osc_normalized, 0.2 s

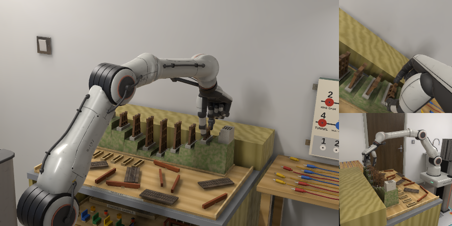R 815 -97 1023, 1 1 -100, 100 3 1, 31, tips 21 30 176, 21 102 178, 9 63 91, -14 60 81, -31 58 73. Base. Camera -714 -717 1597, 85 43 -30, 46 -89 3

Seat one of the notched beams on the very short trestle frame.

[0.000, 0.000, 0.000, 0.000, 0.000, 0.000, 0.51, 0.000, 0.000, 0.000, 0.000, 0.000, 0.000, 0.000, -0.011, 0.042, 0.001, -0.009, 0.028, 0.002, 0.000, 0.027, 0.000, 0.000, 0.000]
